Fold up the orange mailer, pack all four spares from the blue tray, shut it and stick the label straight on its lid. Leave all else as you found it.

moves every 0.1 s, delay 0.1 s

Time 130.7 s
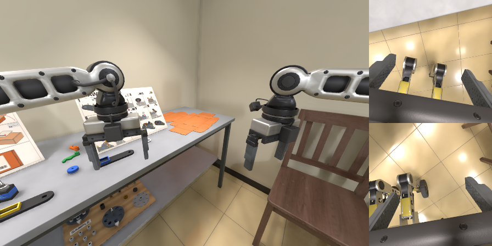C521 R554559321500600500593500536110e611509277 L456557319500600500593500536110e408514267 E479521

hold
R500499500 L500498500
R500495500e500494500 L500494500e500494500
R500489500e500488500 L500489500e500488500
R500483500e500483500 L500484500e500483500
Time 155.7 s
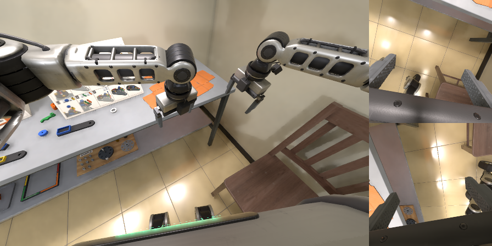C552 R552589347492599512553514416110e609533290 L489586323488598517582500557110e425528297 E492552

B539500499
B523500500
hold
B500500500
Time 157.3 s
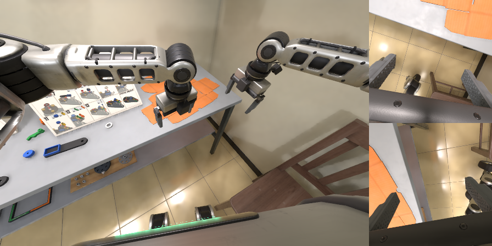C552 R552589347492599512553514416110e609533290 L489586323488598517582500557110e426528297 E492552

B510500500
B510500500
B511500500
B511500500
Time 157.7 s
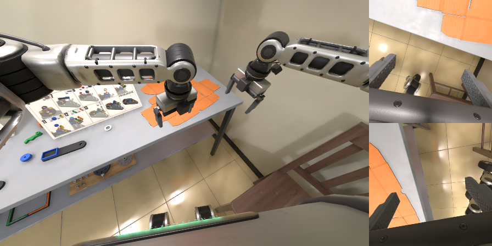C552 R552589347492599512553514416110e609533291 L489586323488598517582500557110e426528297 E492552

B511500500
B511500500
B511500500
B511500500
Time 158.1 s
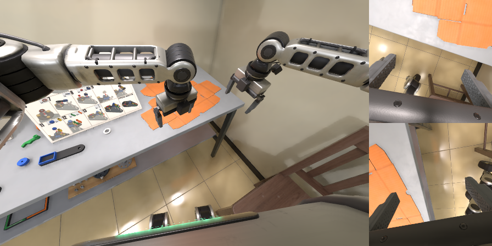C552 R552589347492599512553514416110e609533291 L489586323488598517582500557110e425528297 E492552

B510500500
B510500500
B509500500
B509500500
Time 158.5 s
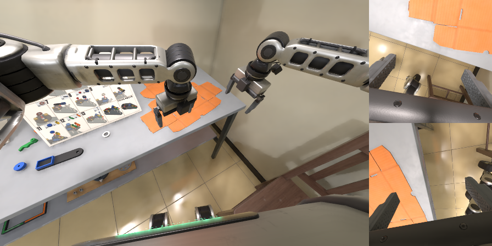C552 R552589347492599512553514416110e609533291 L489586323488598517582500557110e425528297 E492552

B508500500
B508500500
B507500500
B507500500
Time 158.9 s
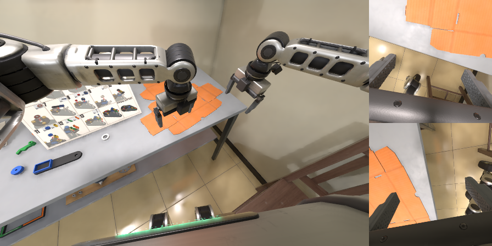C552 R552589347492599512553514416110e609533291 L489586323488598517582500557110e425528297 E492552

B506500500
B505500500
B503500500
B502500500
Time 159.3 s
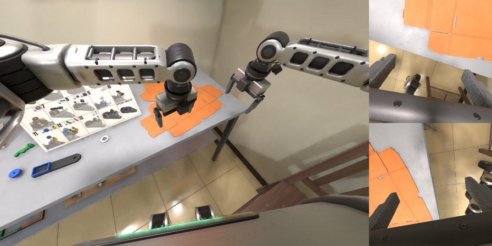C552 R552589347492599512553514416110e609533291 L489586323488598517582500557110e426528297 E492552

B502500500
hold
hold
hold
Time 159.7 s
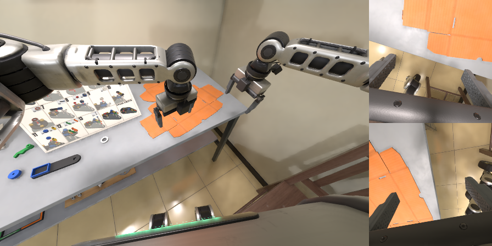C552 R552589347492599512553514416110e609533291 L489586323488598517582500557110e426528297 E492552

hold
hold
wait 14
B500500505
B500500518
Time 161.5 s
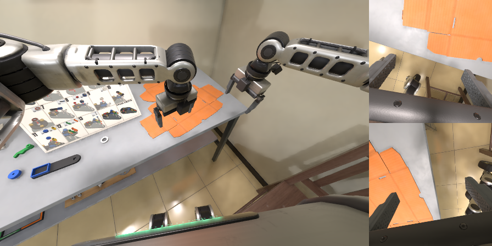C552 R552589347492599512553514416110e609533291 L489586323488598517582500557110e425528297 E492552

B500500534
R498500500 L499500500 B500500549
L498500500 B500500560
R499500501 B500500567
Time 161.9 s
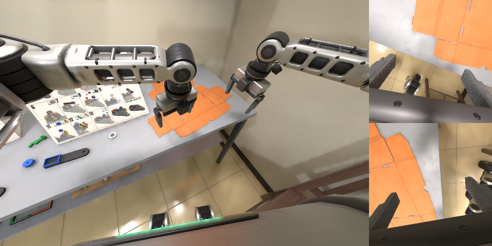C552 R552589347492599512553514416110e609533291 L489586323488598517582500557110e425528297 E492552

B500500571
B500500571
B500500567
B500500558
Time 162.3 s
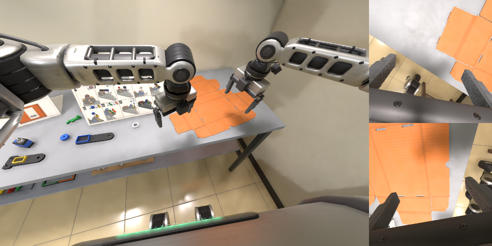C552 R552589347492599512553514416110e608533291 L489586323488598517582500557110e425528297 E492552

B500500546
L501500500 B500500532
R501500499 B500500516
R502500499 L502500500 B502500499
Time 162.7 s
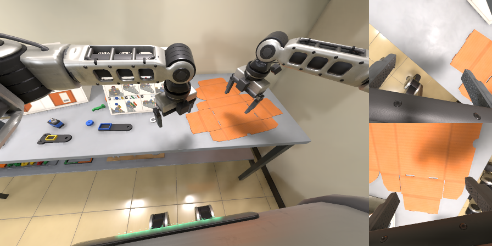C552 R552589347493599512553514416110e609533291 L489586323488598517582500557110e425528297 E492552

B506500481
B511500465
B516499452
R501500500 B519499441
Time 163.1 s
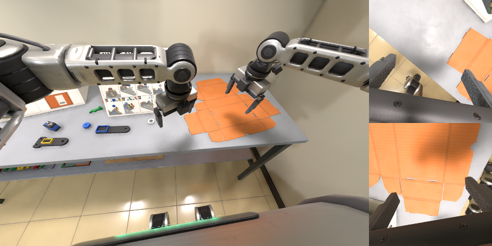C552 R553588347493599512553514416110e609533291 L489586323488598517582500557110e426528298 E492552

L501500500 B522499433
R501500499 L501500500 B523499428
B523498429
B522498433
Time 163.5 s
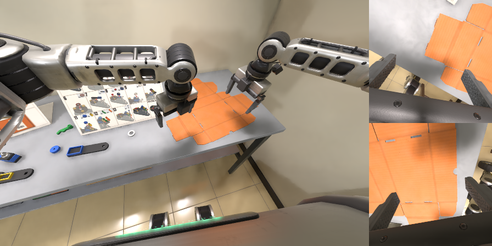C552 R553588347493599512553514416110e609533290 L489586323488598517582500557110e426528297 E492552

R500500500 B519499441
B515499452
B510500467
R499500500 B506500483
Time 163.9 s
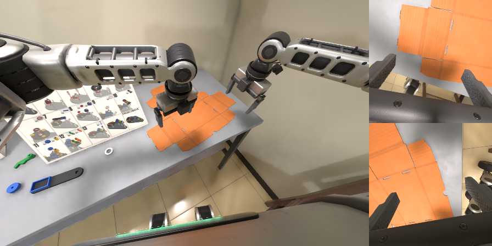C552 R553589347492599512553514416110e609533290 L489586323488598517582500557110e426528297 E492552

hold
R498499500 L498500500
hold
hold
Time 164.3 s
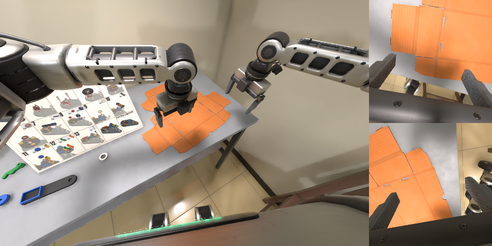C552 R552589347492599512553514416110e609533290 L489586323488598517582500557110e426528297 E492552

hold
R494514517501498501472 L502515514500499500500
R488528534503495502460 L504530528501497501500
R485536542503494502460 L504539535501497501500
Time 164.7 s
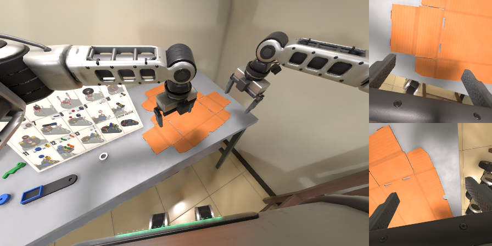C552 R551590350492599513553515417103e607534293 L489588325488598517581500558110e426529298 E492552

R486535542503494502460 L504537535502497501500
R486534542504495502462 L504536534502497501500
R486534541504495502479 L504537534502497501500
R488533534503495502500 L504537534502497501500
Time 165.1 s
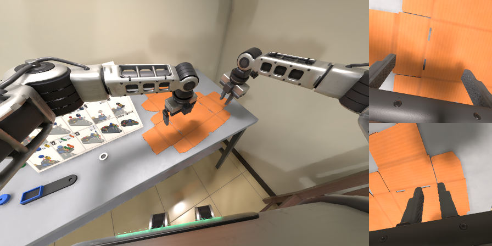C552 R545605367487598516560520422025e595541302 L491604340485597518578500562110e435538299 E492552

R490530525503497502500e473513512 L504536532502498501500
R493526515 L503530523
R495523508 L501523513501499500500
R497517504 L499515506
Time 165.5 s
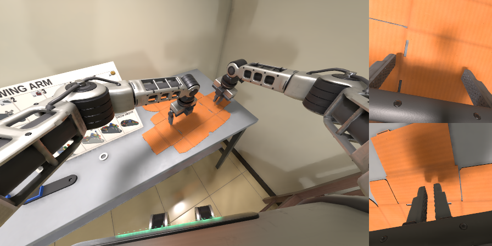C552 R541618378484597518563524426013e583547307 L492619352483597519576501564110e448547297 E492552

R499511502 L499510502501500500500
R499507501 L499507501
R499508501 L499510501
R499509502
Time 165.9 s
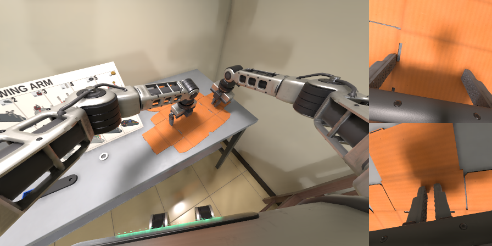C552 R540623380484597519562525426013e580550308 L492623354483597520576500565110e451550297 E492552

hold
R499508501
hold
R499508501500499500500
hold
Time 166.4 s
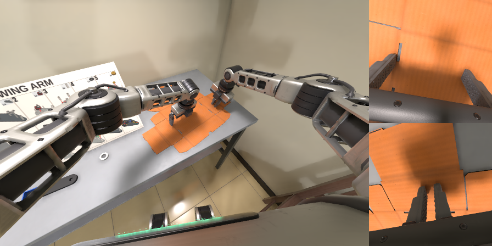C552 R540623380484597519562524426013e580550308 L492623354483596520576500565110e451550297 E492552

hold
R500507494500502500500 L499508496500501500500e494499501
R502507486500503500500 L499507491500503500500
R503507477499505501500 L499507485499505499500
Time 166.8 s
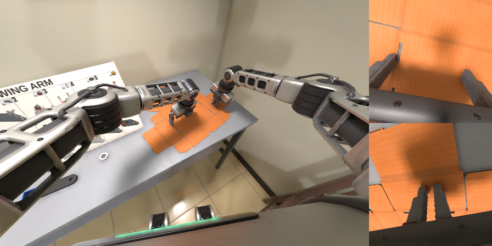C552 R540623379485597520562525426012e581550308 L492623354483596520576500564110e450549297 E492552

R505508470498506500500 L499507481499506499500
R506508466498506500500 L500507480499507499500
R506508464498506500500e525497485 L500507478499507499500
R506508463498507500500e523496485 L500507478499507500500
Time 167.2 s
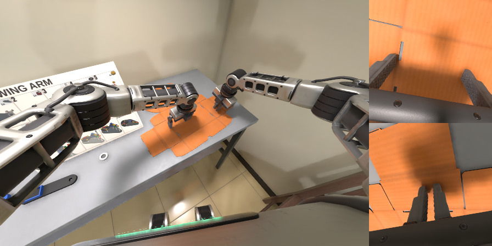C552 R542622369486597521556526421011e591549303 L492622348485596522582500558110e444548297 E492552

R505508463498508500500e521497485 L500507477499507500500
R505508463498507500500 L500507477499507499500
R505508463497507500500 L501507477498507499500
R505509465497507500500 L501507478498506499500
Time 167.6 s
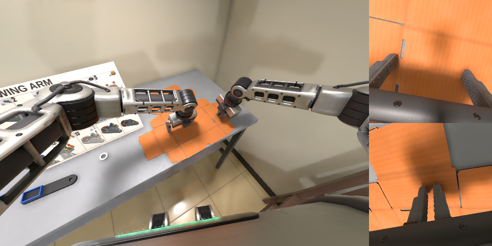C552 R544622356488596523547526416011e600547296 L492623339487596524587500549110e437547297 E492552

R504508467497506500500 L501507480499506499500
R504508470497505499500 L501507483499505500500
R503506473497504499506 L501507485499504499500e496499500
R501493476492501497500 L500507490e497499500
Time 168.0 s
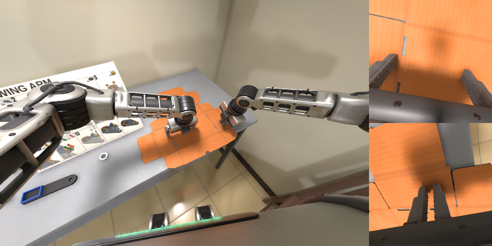C552 R545622344490597524540526412011e606547291 L493623332489596525591500541110e434547297 E492552

R498480476489498496534 Le498503499
R496479470498498499500
R497490457508499503530
R497497450514500506500
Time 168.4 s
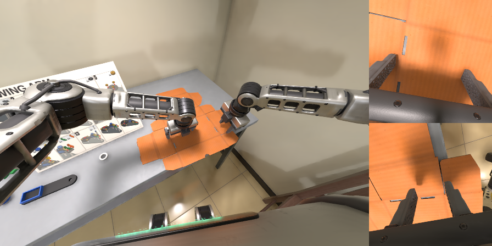C552 R545616333493598517541518411046e609544288 L493623330490596525592500539110e433546297 E492552

R496497453514500507500
R497497470509500505500 L500506496
hold
hold
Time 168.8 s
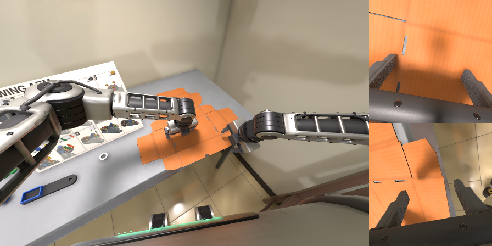C552 R544615315485593534539537416076e618543276 L493623331489596525592500539110e433546297 E492552

hold
hold
hold
L500508495
L501509492
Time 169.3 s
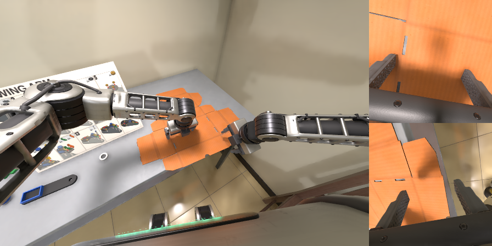C552 R544615315485593534539537416076e618543275 L493623330490596525592500539110e433546297 E492552

L502509488
L502508486
L501502490
L500496496
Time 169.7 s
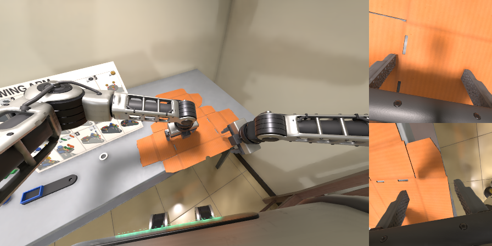C552 R544615315485593534539537416076e618543275 L493623327489596525592500539110e433546297 E492552

L500495505
L501495511499499500500
L501499513
L500501513500498500500
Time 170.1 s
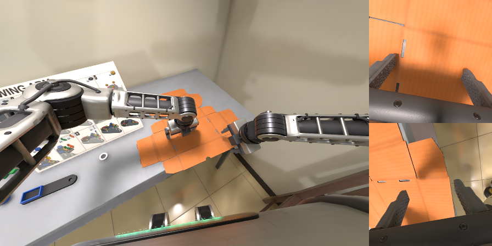C552 R544615315485593534539537416076e618543275 L493621330490597523592500540110e433546297 E492552

L500504509
L500507504
L500509501
L500508500
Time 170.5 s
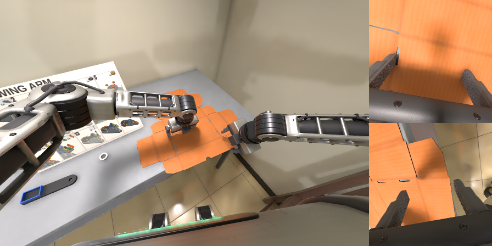C552 R544615315485593534539537416076e618543275 L493623333489597523591500541110e435547297 E492552

R500501500 L500512500
L500515500e502504499
hold
hold
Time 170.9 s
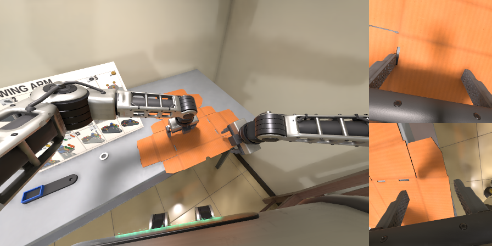C552 R544615315485593534539538416076e618543276 L493623334489596524591500541110e435547298 E492552

R500509503501500501500 L498516498499501500500
R501517504503500502500e499503500 L496517496499502500500
R501522504504501502500 L496517495
R500519506504501502500
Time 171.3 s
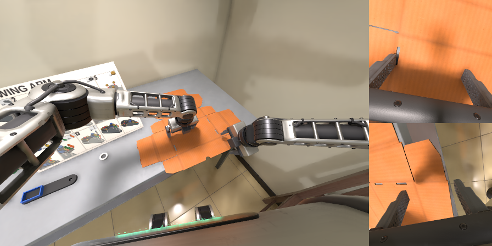C552 R544620316483591537538541417076e618544276 L493623333489596524591500541110e435546297 E492552

R497512510
R495501514
R495488513
R496478510499500499500
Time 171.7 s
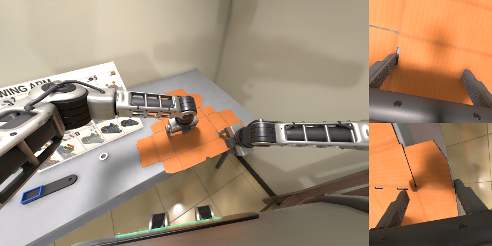C552 R543623319482590539537543418077e616547277 L493623333489596525591500541110e435546297 E492552

R494473514495500498500
R492474519491500496500
R490478524487500495500 L497517495498503499500
R488484527485500494500
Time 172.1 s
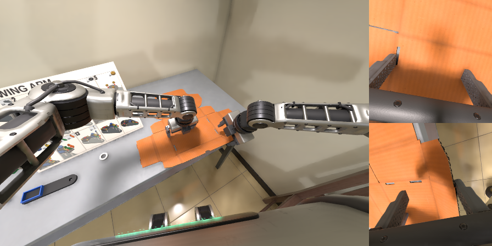C552 R541613324487595529539532413077e614544282 L493623333489596525591500541110e435546298 E492552

R487491529485499495500e473495534
R487496530486499498500
R487502530488500500500
R487508530492500502500
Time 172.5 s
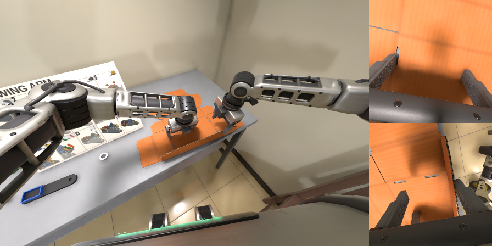C552 R536609335492599507541509409077e603542295 L493623333489596525591500541109e435546298 E492552

R488514528496500502500
R489520525499500502500
R492524520
R494525515
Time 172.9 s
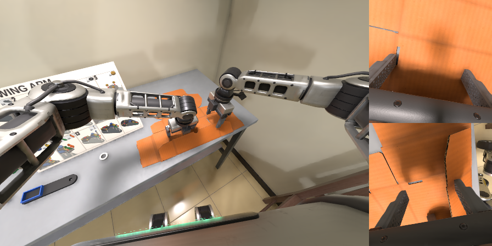C552 R531615345491600499540503409079e593545302 L493623334489596525591500541109e435546298 E492552

R495525513
L497517496
R497522509
R497521509506500503505
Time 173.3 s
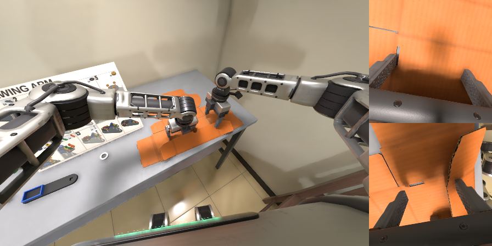C551 R530616347493600496541499409080e589547305 L493623334489596526592500540109e435547298 E492552

hold
R498519509
hold
hold
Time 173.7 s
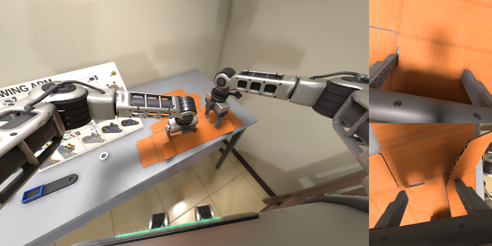C551 R530616347493600496540499409079e588547306 L493623334489596526592500540109e435547298 E492552

R501518509
hold
L497517497
R504511506504499501504
